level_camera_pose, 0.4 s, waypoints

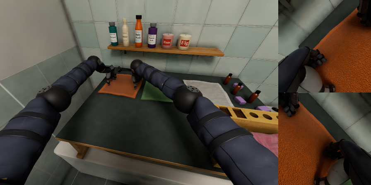R -28 445 624, 0 100 2, -2 -2 100, 62, tips 15 9 125, 21 85 125, 4 86 125, -13 85 122, -27 88 110. L -207 445 667, 0 100 3, -34 2 -94, 62, tips 15 -9 125, 21 -85 125, 4 -85 126, -13 -86 122, -27 -88 109. Base. Head 0 40. Camera 462, 0 64 77, 100 0 0
R493611406500600502498498600062t500500500i500500500m500500500r500500500l500500500 L448611417500600503466502406062t500500500i500500500m500500500r500500500l500500500 B500500500 E500500

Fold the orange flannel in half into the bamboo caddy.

R493613406501600503497497600043t501514499i500492500m500496499r500494500l500493500 L448613417501600503466503406039t501485499i500510500m500507499r500509500l500509500 E501501
